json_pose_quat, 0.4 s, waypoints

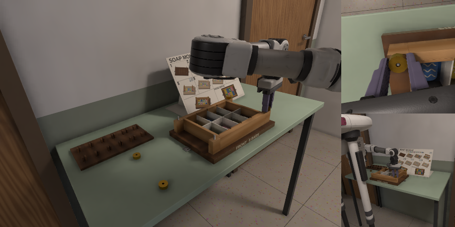R 535 -125 88, 0 0 -100, -11 99 0, 27. Base. Camera 168 612 445, 73 -53 -44, -61 -79 -7
{"arm": {"position": [0.535, -0.125, 0.088], "rotation": [0.001, 0.054, -0.999, 0.001], "gripper": 0.027}, "base": [0.000, 0.000, 0.000]}

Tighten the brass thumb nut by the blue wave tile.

{"arm": {"rotation": [0.001, -0.424, -0.906, 0.001], "gripper": 0.013}}
